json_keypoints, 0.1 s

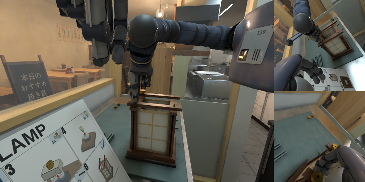R 509 57 239, 0 0 -100, 6 -100 0, 17, tips 15 30 124, 24 62 126, 5 62 125, -10 43 56, -22 42 51. L 521 370 384, 0 0 -100, 0 100 0, 20, tips 15 -29 124, 24 -65 125, 6 -64 125, -10 -40 66, -21 -39 60. Base. Camera 482 520 380, 4 -97 -24, -100 -5 2
{"right": {"points": [508.8, 57.5, 359.5, 507.8, 75.9, 239.4, 510.1, 38.7, 239.5], "thumb": [14.6, 29.8, 123.9], "index": [23.6, 61.7, 125.7], "middle": [5.4, 62.5, 125.3], "ring": [-9.9, 43.1, 55.9], "little": [-21.8, 41.7, 51.1]}, "left": {"points": [521.1, 370.0, 503.8, 521.1, 390.0, 383.8, 521.0, 349.8, 383.8], "thumb": [14.8, -29.2, 124.1], "index": [23.6, -64.6, 125.2], "middle": [6.5, -64.2, 125.1], "ring": [-9.8, -40.3, 66.1], "little": [-21.4, -39.1, 59.6]}, "base": [0.0, 0.0, 0.000]}

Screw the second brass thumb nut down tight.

{"right": {"points": [509.1, 57.5, 359.3, 508.0, 76.2, 239.3, 510.4, 38.8, 239.3], "thumb": [14.5, 28.6, 124.0], "index": [23.6, 62.7, 125.7], "middle": [5.4, 63.5, 125.3], "ring": [-10.1, 43.3, 55.8], "little": [-21.3, 41.2, 51.5]}, "left": {"points": [521.0, 370.0, 503.7, 521.0, 390.1, 383.7, 520.9, 349.6, 383.8], "thumb": [14.7, -29.1, 124.5], "index": [23.3, -64.5, 125.7], "middle": [6.5, -64.1, 125.1], "ring": [-9.9, -40.2, 65.3], "little": [-20.8, -39.2, 59.1]}}
